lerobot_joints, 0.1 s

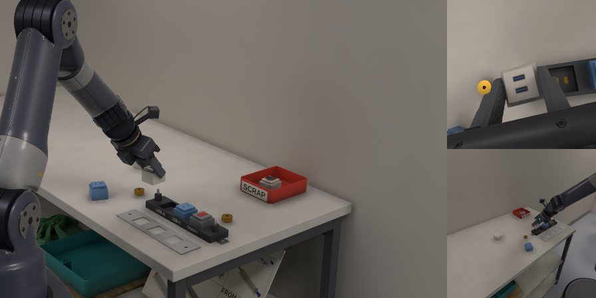R joints -36 35 95 -44 21 61, 532 276 99, 59 12 -80, 22 -98 1, 41. Torso joints 465. Base. Camera -328 -1209 772, 55 76 -34, 82 -58 3
{"j1.pos": -36.0, "j2.pos": 34.6, "j3.pos": 95.4, "j4.pos": -44.2, "j5.pos": 21.0, "j6.pos": 61.0, "grip.pos": 37, "t1.pos": 464.8, "forward.pos": 0.0, "left.pos": 0.0, "turn_left.pos": 0.0}

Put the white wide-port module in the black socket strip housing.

{"j1.pos": -31.7, "j2.pos": 34.5, "j3.pos": 98.2, "j4.pos": -52.0, "j5.pos": 19.4, "j6.pos": 70.4, "grip.pos": 28, "t1.pos": 464.7, "forward.pos": 0.0, "left.pos": 0.0, "turn_left.pos": 0.0}
